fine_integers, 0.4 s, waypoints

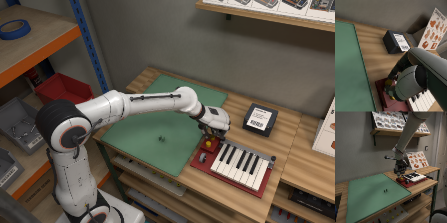R 575 -228 942, 0 4 -100, 66 -75 -3, 8, tips 18 46 176, 22 87 177, 9 64 89, -14 61 79, -31 59 72. Base. Camera -86 -450 1801, 58 38 -71, 47 -88 -9
57519,-22826,94159,-29103,-10879,-176,808,1783,4618,17609,2191,8731,17745,924,6381,8863,-1445,6107,7927,-3119,5949,7193,0,0,0

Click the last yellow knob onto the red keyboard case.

57521,-22772,97601,-29109,-10890,-181,1404,2036,4118,17609,2188,9056,17739,924,6129,9636,-1393,5894,8494,-3025,5640,7757,8,-12,-4
